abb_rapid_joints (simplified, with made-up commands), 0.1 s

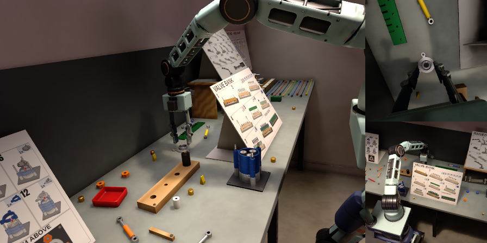R joints -15 62 -34 71 36 58 63, 647 -41 50, 0 0 -100, -100 -5 0, 48. Torso joints 392. Base. Camera 167 706 411, 50 -80 -31, -86 -49 -12
MoveAbsJ [-15.0,61.9,-34.5,70.6,36.1,58.2,62.8], v10, fine, tool0;
g_MoveTo 48.0;
Set_torso [392.2];
Set_base [0.0,0.0,0.0];

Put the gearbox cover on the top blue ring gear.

MoveAbsJ [-15.1,61.7,-34.4,71.1,36.1,57.7,62.7], v20, fine, tool0;
Set_base [-0.1,0.2,0.0];
